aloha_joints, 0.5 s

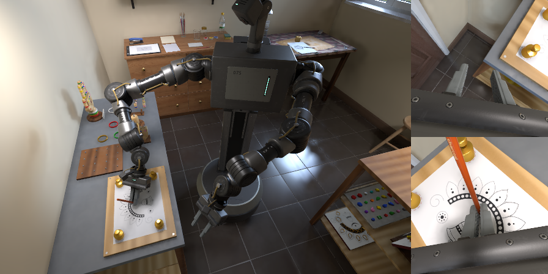R joints 59 66 -85 102 -31 -38 112, 578 -465 37, 64 -9 -76, -14 -99 0, 5. L joints 82 -13 -100 46 -43 -8 -79, 681 -159 100, 42 -42 -80, -71 -70 0, 42. Torso joints 746. Base. Camera 989 -111 883, -71 -7 -70, -12 99 1
[1.431, -0.220, -1.748, 0.804, -0.746, -0.143, -1.371, 0.38, 1.036, 1.160, -1.485, 1.777, -0.533, -0.656, 1.952, 0.05, 0.746, 0.000, 0.000, 0.000]

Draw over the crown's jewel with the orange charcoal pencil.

[1.432, -0.220, -1.747, 0.807, -0.747, -0.145, -1.370, 0.38, 1.039, 1.150, -1.475, 1.720, -0.528, -0.616, 1.924, 0.00, 0.746, 0.000, 0.000, 0.000]
